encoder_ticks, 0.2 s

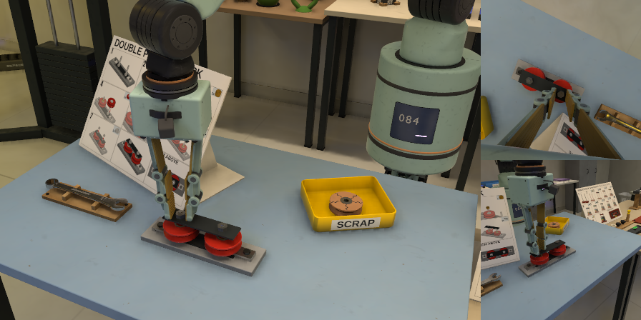R joints 21 52 77 0 50 142, 897 -340 85, 0 0 -100, 28 -96 0, 28. Torso joints 152. Camera 1529 75 635, -78 -36 -52, -42 91 0
2291,2644,2929,2046,2619,3669,28,152

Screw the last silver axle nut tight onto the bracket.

2291,2644,2930,2045,2619,3675,28,152
